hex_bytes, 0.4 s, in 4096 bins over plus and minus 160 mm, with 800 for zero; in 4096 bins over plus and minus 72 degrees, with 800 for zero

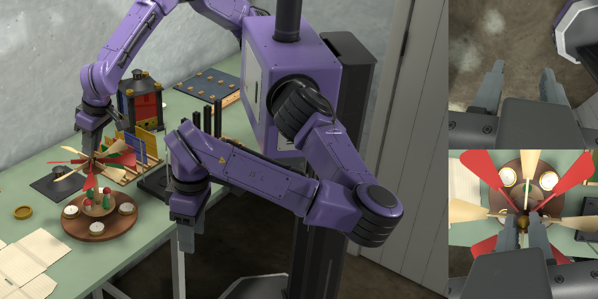R -325 755 1141, -23 97 10, 39 0 92, 16. L -50 715 775, 0 100 0, 29 0 96, 46. Base. Camera 986, 1 55 83, 100 -2 0

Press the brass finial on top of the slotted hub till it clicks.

7DD80C871800800800FF7800800800800800800833800800800
